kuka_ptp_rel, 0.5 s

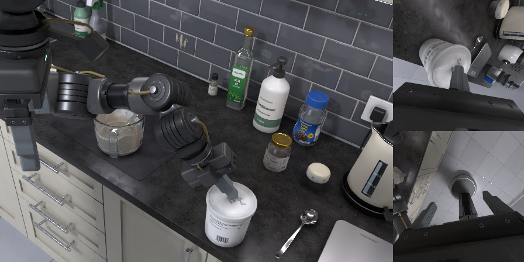R joints 159 -2 -122 103 -34 59 -154, 386 7 1340, 0 0 -100, 0 -100 0, 110. L joints 62 19 -44 74 -66 -50 1, 741 152 1037, 62 -17 -76, 74 -20 64, 0. Torso joints 831. Camera 488 -435 1679, 20 77 -61, 98 -18 10

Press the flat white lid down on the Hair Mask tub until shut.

R: PTP_REL {A1 -0.22, A2 -0.20, A3 -0.32, A4 -0.45, A5 0.01, A6 0.16, A7 -0.34}
L: PTP_REL {A1 -1.00, A2 0.12, A3 -1.02, A4 -0.85, A5 3.09, A6 0.58, A7 -2.21}
